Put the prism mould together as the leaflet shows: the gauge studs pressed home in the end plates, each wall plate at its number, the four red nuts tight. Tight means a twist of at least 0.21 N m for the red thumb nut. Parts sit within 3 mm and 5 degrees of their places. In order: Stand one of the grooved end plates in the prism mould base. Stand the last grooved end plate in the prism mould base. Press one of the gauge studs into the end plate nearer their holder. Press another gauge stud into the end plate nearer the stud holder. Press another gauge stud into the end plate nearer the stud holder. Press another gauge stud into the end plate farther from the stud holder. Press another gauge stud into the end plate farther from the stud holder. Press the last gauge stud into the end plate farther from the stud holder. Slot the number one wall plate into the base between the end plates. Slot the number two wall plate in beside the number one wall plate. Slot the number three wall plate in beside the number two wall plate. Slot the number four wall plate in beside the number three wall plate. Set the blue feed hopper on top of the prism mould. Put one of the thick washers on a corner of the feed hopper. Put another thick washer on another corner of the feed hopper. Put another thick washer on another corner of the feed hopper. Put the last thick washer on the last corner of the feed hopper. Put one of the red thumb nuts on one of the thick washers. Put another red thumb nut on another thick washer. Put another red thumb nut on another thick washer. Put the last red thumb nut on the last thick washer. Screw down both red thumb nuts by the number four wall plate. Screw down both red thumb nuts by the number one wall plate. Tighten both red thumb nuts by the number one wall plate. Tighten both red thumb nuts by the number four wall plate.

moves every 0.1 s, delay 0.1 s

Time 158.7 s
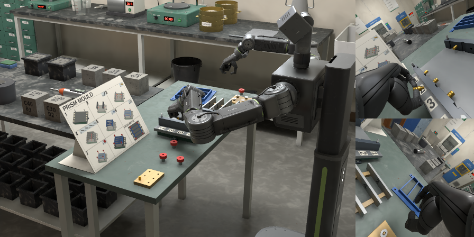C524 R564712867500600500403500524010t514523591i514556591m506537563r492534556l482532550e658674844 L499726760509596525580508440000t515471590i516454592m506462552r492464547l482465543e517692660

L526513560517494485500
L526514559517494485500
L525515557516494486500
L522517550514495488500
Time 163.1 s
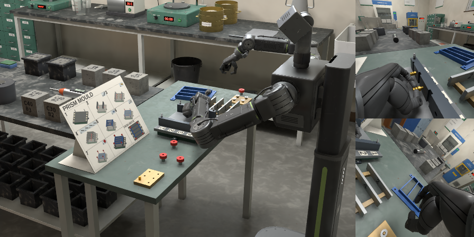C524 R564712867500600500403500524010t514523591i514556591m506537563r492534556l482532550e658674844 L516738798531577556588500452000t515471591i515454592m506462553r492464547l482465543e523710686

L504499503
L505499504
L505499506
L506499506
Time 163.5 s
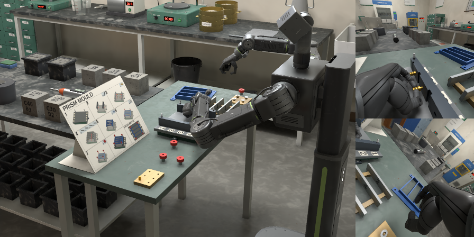C524 R563712867500600500403500524010t514523591i514556591m506537563r492534556l482532550e658674844 L516738798531577556588500453000t514470590i515454592m506462553r492464547l482465543e523710687

L506499506
hold
hold
hold
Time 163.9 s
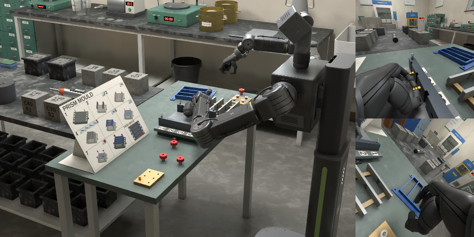C524 R563712867500600500403500524010t514523591i514556591m506537563r492534556l482532550e658674844 L517738799531577556588500453000t514470590i515454592m506462553r492464547l482465543e523710688

L503499501
L502499500
L501500498
L500500497t503484491i504517488
Lt501494498i501506497
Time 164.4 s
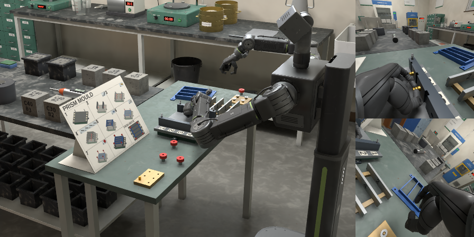C524 R564712868500600500403500524010t514523591i514556591m506537563r492534556l482532550e659674844 L517738799531577556588500452000t515470591i515454592m506462553r492464547l482465543e523710687

Lt500501500i500499500
Lt500502500
Lt500502500i500498500
Lt500503500i500498500
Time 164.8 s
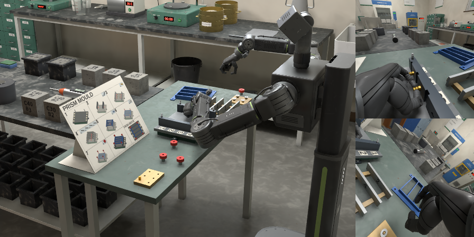C524 R564712868500600500403500524010t514523591i514556591m506537563r492534556l482532550e658674844 L517738799531577556588500452003t515472591i515452593m506462553r492464547l482465543e523710687

Lt499506500i499493499m500500501r500501501l500500501
Lt499506500i499491499m500501504r500502503l501502502
Lt500503500i499494499m500502506r500501505l501502505
Li500498500m500501506r500501504l500501503
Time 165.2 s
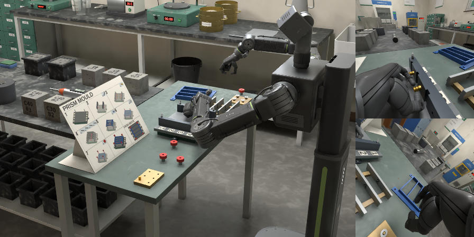C524 R564712868500600500403500524010t514523591i514556591m506537563r492534556l482532550e658674844 L517738799531577556588500452012t514478591i514444592m506463557r492466550l482467545e523710687

Lm500500505l500500502
Lr500500502l500500501
Lr500500502l500500501
Ll500500501
Lr500500502l500500501
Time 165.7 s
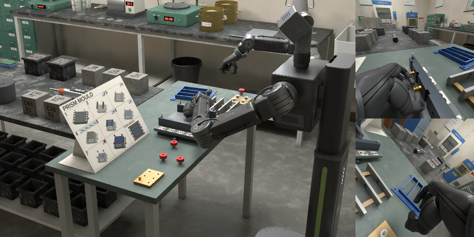C524 R564712868500600500403500524010t514523591i514556591m506537563r492534556l482532550e658674844 L517738799531577556588500452011t515477591i515444592m506463562r492466554l482467548e523710687

Ll500500501
Ll500500501
L500497497l500500501
L499492495499501501500l501500501
L495487487498501502500
L490482476495502504500e489482483
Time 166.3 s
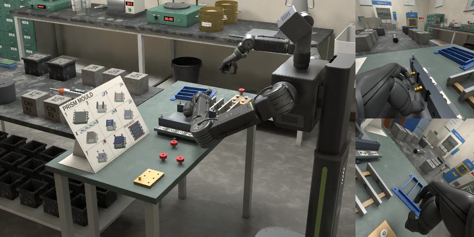C524 R564712868500600500403500524010t514523591i514556591m506537563r492534556l482532550e658674844 L516736798530577556588500452011t515477591i515444592m506463562r492466555l482467550e522709686

L484480462492503507500e486476472
L479480450489504511500e485470464
L476481442486505513500
L474483437485506514500
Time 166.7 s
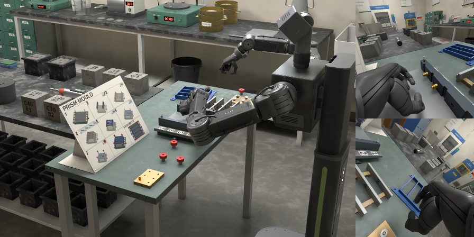C524 R564712867500600500403500524010t514523591i514556591m506537563r492534556l482532550e658674844 L509730783523586546586504448011t515477591i515444592m506463562r492466555l482467550e518700675

L473484435484507515500
L473486435484507515500
L473487435484506515500
L473490435484506515500
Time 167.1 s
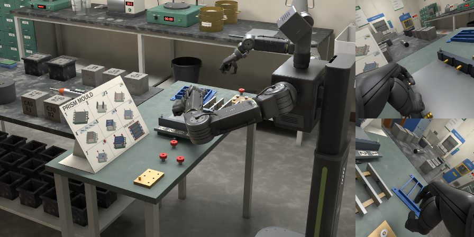C524 R564712867500600500403500524010t514523591i514556591m506537563r492534556l482532550e658674844 L500726762510595529580509441011t515477591i515444592m506463562r492466555l482467550e517692659

L473494434483506515500e509476456
L472496434483506515500
L472498433484506515500
L472499434484506514500
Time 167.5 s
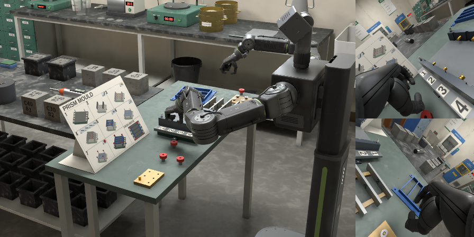C524 R564712867500600500403500524010t514523591i514556591m506537563r492534556l482532550e658674844 L490724740494599511574511434011t515477591i515444592m506463562r492466555l482467550e521685644

L473500434484506514500
L473500434484506515500
L473500434484506515500
L474502434484505515500
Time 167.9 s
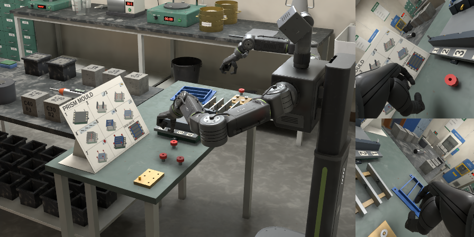C524 R564712867500600500403500524010t514523591i514556591m506537563r492534556l482532550e658674844 L482725720480598496568511428011t515477591i515444592m506463562r492466555l482467550e526682634

L474506435484505515500
L474511436484505515500
L474515436484506515500
L474519436484506515500
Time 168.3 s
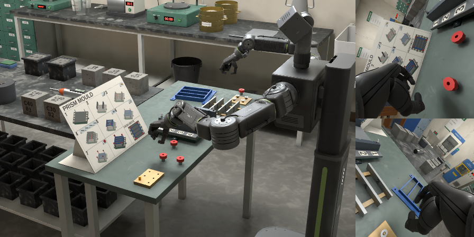C524 R564712867500600500403500524010t514523591i514556591m506537563r492534556l482532550e658674844 L471727696461590479561508421011t515477591i515444592m506463562r492466555l482467550e537678621

L475520437484506515500
L475521437484506515500
L477522440485505515500
L479522446486505513500
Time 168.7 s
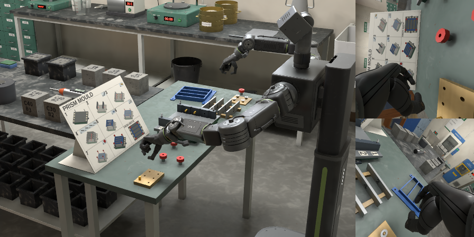C524 R563712867500600500403500524010t514523591i514556591m506537563r492534556l482532550e658674844 L461734674445577467554503416011t515477591i515444592m506463562r492466555l482467550e544677615

L484520458489504510500
L490517473493503507500
L495511485
hold
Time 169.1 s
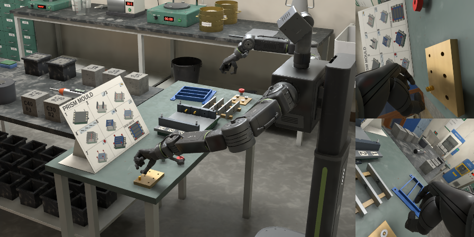C524 R563712867500600500403500524010t514523591i514556591m506537563r492534556l482532550e658674844 L457740663436567463551500414011t515477591i515444592m506463562r492466555l482467550e546677614

hold
hold
L501500500
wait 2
L501503500
L502506500
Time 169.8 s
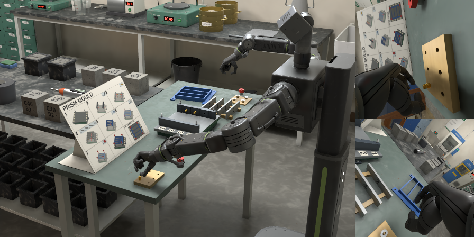C524 R563712867500600500403500524010t514523591i514556591m506537563r492534556l482532550e658674844 L456741663436567462551500414011t515477591i515444592m506463562r492466555l482467550e545677614

L502511500499499500500
L503513500
L502512500
L501508500t500497500i500503500
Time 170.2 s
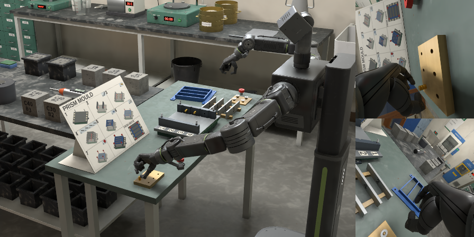C524 R563712867500600500403500524010t514523591i514556591m506537563r492534556l482532550e658674844 L457744663436567462551499414011t515477591i515444592m506463562r492466555l482467550e544678615

L501505500t500495500i500505500
Li501505500
Li501505500
L501500499i501505500
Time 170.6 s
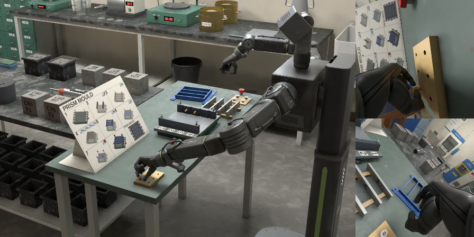C524 R563712867500600500403500524010t514523591i514556591m506537563r492534556l482532550e658674844 L457746663436567461552499414005t515473591i515449592m506463562r492466555l482467550e544679615

Lt500499500i500505500
Lt500498500i500505500
Lt500501500i500501500
Lt500498498i501503498
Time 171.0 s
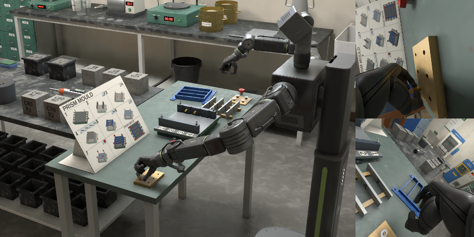C524 R563712867500600500403500524010t514523591i514556591m506537563r492534556l482532550e658674844 L457746663436567461552499414002t515472591i515453593m506463562r492466555l482467550e544679615

Lt500495497i501505496m500500498r500500498l500500498
Lt501493497i501506496m500500497
Lr500500497
Lt501493497i502507497m500500497l500500498
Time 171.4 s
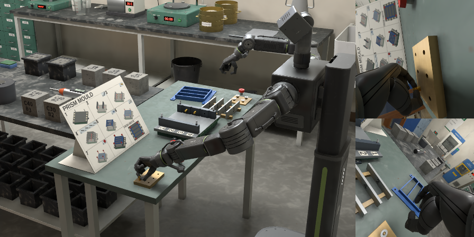C524 R563712867500600500403500524010t514523591i514556591m506537563r492534556l482532550e658674844 L457746663436567461552499414000t515471590i516454591m506463560r492466553l482467548e544679615

L502499501r500500498
Li501507496m500500497r500500498l501500498
Li500508495r500500498l501499498
Lt501493497m500500497r500500498
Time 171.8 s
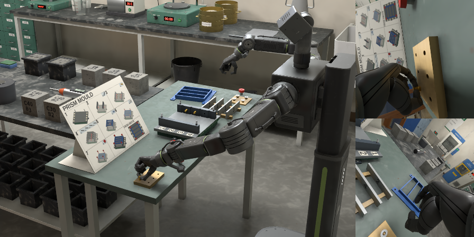C524 R563712867500600500403500524010t514523591i514556591m506537563r492534556l482532550e658674844 L457746663436567461552499414000t515471590i517454592m506463556r492466551l483467546e544679615

Lr500500498l500500498
Lm500500498r499499498l500500498
hold
L501499500t502490495i500511493m500499499l500499499
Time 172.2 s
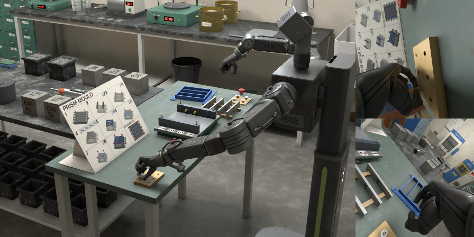C524 R563712867500600500403500524010t514523591i514556591m506537563r492534556l482532550e658674844 L457746663436567461552499414000t515471590i518454592m506463554r492466548l482466543e544679615

L501497500t502489494i500512492r500499499
L501491500t502488494i501513492
L502484502501500500500t502492496i502509495r500499499l500499500
L506477508502499498500t501495498i501506497r500499499
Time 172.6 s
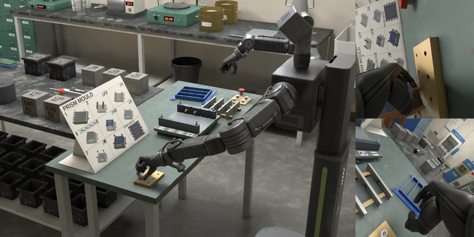C524 R563712867500600500403500524010t514523591i514556591m506537563r492534556l482532550e658674844 L457745663436567461552499414000t515471590i516454592m506462553r492465547l482465543e545678615

L511473518505498496500
L517471532509497492500
L523472545512496489500
L528474554514495486500
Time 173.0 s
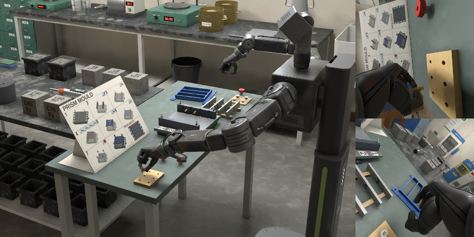C524 R564712867500600500403500524010t514523591i514556591m506537563r492534556l482532550e658674844 L461736670441573464554502416000t515471590i516454592m506462553r492464547l482465543e545676614

L531476559515494485500t501493497i501507496
L533477560516494484500t502492496i502508495e480502515
L533478561516494484500t501491496i502509494e478503519
L533482561516494484500t501490495i502510493e476502521
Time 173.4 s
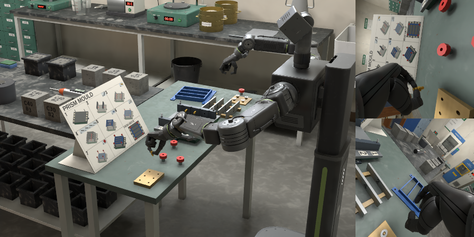C524 R563712867500600500403500524010t514523591i514556591m506537563r492534556l482532550e658674844 L471729690457587475560507421000t515471590i517454592m506462553r492464547l482465543e539677619

L533487562516494485500t502488494i501512492
L533492562516494485500
L533496562516494485500
L534498562517495484500
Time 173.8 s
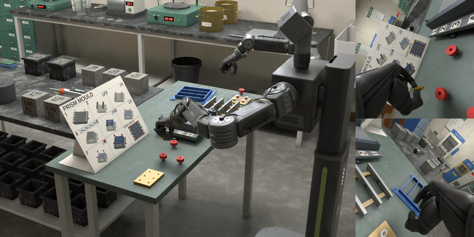C524 R563712867500600500403500524010t514523591i514556591m506537563r492534556l482532550e658674844 L483725711474596489567510427000t515471590i516454592m506462553r492464547l482465543e531680628

L534499563517495484500
L534499562517494484500
L533499563516494485500e478513542
L533500562516494485500
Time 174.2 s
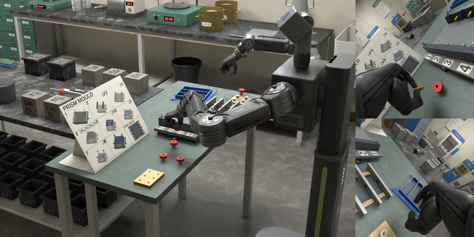C524 R563712867500600500403500524010t514523591i514556591m506537563r492534556l482532550e658674844 L494725733493600507574510433000t515471590i516454592m506462553r492464547l482465543e523685640

L534500562516494485500
L534500562517494485500
L534500562517494485500
L534502561517494485500e493522546
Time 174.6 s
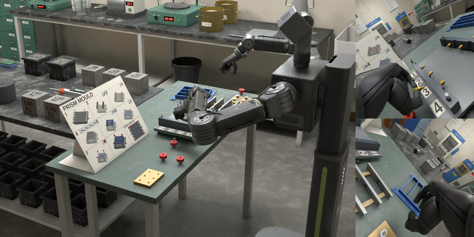C524 R564712867500600500403500524010t514523591i514556591m506537563r492534556l482532550e658674844 L506725755509597525580508440000t515471590i516454592m506462553r492464547l482465543e518691655

L533506561517494484500
L532511559517494485500
L531519556516494485500
L527525548514495488500
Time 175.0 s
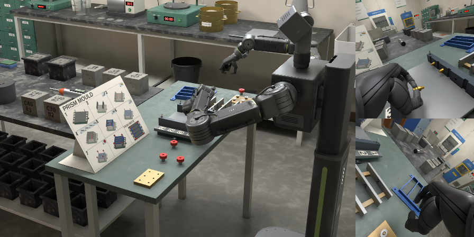C524 R564712868500600500403500524010t514523591i514556591m506537563r492534556l482532550e658674844 L516727773522589541584504446000t515471590i516454592m506462553r492464547l482465543e517697667

L523529539511496490500
L516527528508497494500
L511522517
L505514508
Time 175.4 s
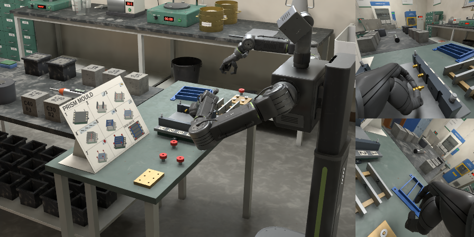C524 R564712868500600500403500524010t514523591i514556591m506537563r492534556l482532550e658674844 L524736789530579554587499451000t515471590i516455592m506462553r492464547l482465543e522710679

L503507503t500490495i502510493
Lt500493497i501507496m500500499
Lt500495498i501506497
hold
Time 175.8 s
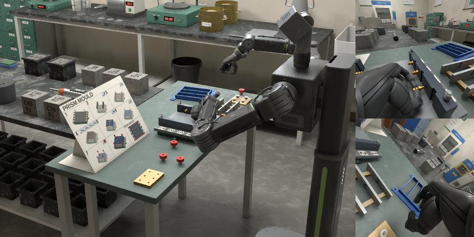C524 R564712868500600500403500524010t514523591i514556591m506537563r492534556l482532550e658674844 L525739791530578555588500452000t515471590i516454592m506462553r492464547l482465543e523711680

hold
Li501506496
hold
L499499498
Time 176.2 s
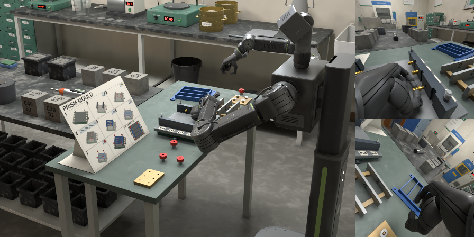C524 R564712868500600500403500524010t514523591i514556591m506537563r492534556l482532550e658674844 L525739791530578555588500452000t515471591i516454592m506462552r492464547l482465543e523711680

hold
hold
hold
L501499498499500500500
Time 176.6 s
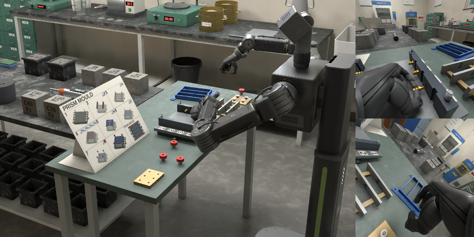C524 R564712868500600500403500524010t514523591i514556591m506537563r492534556l482532550e658674844 L525739791530578555588500452000t515471591i516455592m506462552r492464547l482465543e523711680

L501498499498499501500e497495503
L502497499497499502500
L503496500496498503500
L503496501496499502500
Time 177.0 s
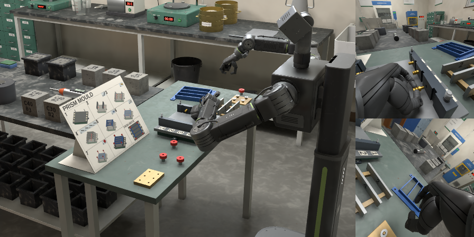C524 R564712868500600500403500524010t514523591i514556591m506537563r492534556l482532550e658674844 L525738791529580553588500453000t515471591i516455592m506462552r492464547l482465543e522710681

L504497502496499502500
L503498502
L503499502
hold
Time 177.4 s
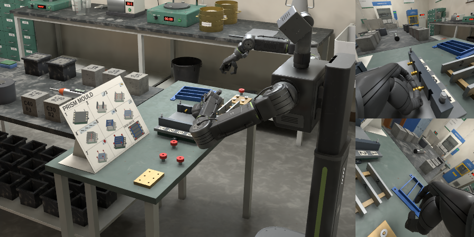C524 R564712868500600500403500524010t514523591i514556591m506537563r492534556l482532550e658674844 L526738792526583550589500454000t515471591i516454592m506462552r492464547l482465543e522709684

L502499501
Lt501494497
Lt501493497i502508495m500500501
Lt501491496i502509494
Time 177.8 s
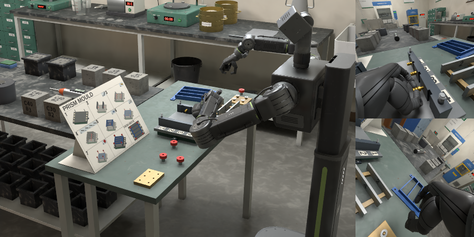C524 R563712867500600500403500524010t514523591i514556591m506537563r492534556l482532550e658674844 L526738792526583550589500454000t515471590i516454592m506462552r492464547l482465543e522709684

Lt501490496i502510494
Lt502489495i501512493
Lt502488494i502512492
Lt503483490i504517487
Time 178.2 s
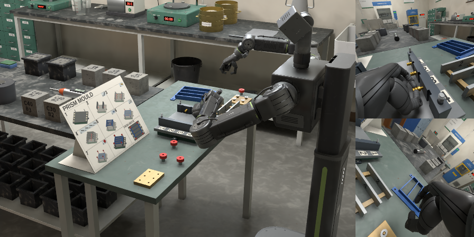C524 R564712867500600500403500524010t514523591i514556591m506537563r492534556l482532550e658674844 L526738792526583550589500454000t514471591i516454592m506462553r492464547l482465543e522709684

Lt504480487i505519484
Lt504479487i505520483
L502499501
L502499502
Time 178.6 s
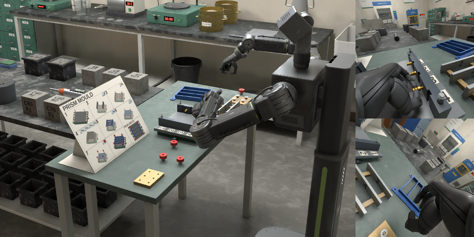C524 R564712867500600500403500524010t514523591i514556591m506537563r492534556l482532550e658674844 L526738792526583550589500454000t514471590i516454592m506462553r492464547l482465543e522709684

L503499503
L504499504
L505499505
L505499506
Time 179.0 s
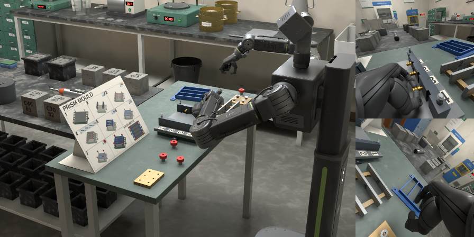C524 R563712867500600500403500524010t514523591i514556591m506537563r492534556l482532550e658674844 L527738793526583550589500454000t514471590i516454592m506462553r492464547l482465543e522709685

L505499505
L505499505
hold
hold
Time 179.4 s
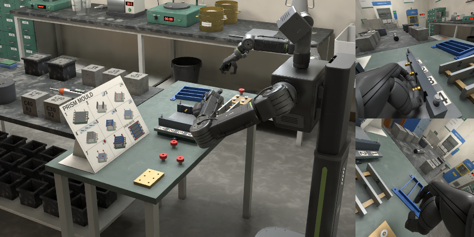C524 R563712867500600500403500524010t514523591i514556591m506537563r492534556l482532550e658674844 L527738794526583550589500454000t514471590i515454592m506462553r492464547l482465543e523709686

L503499501
L502499499
L501499498
L500499497t503484491i504517488
Lt501494497i501506496
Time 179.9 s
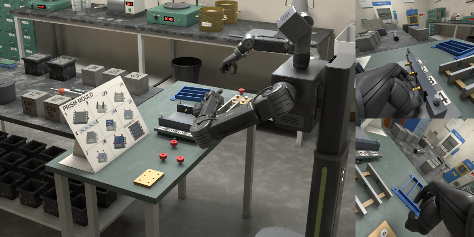C524 R564712868500600500403500524010t514523591i514556591m506537563r492534556l482532550e658674844 L527738794526583550589500454000t514471591i515454592m506462553r492464547l482465543e523709686

Lt500501500i500499500
Lt500502500
Lt500503500i500498500
L500500498t500503500i500498500
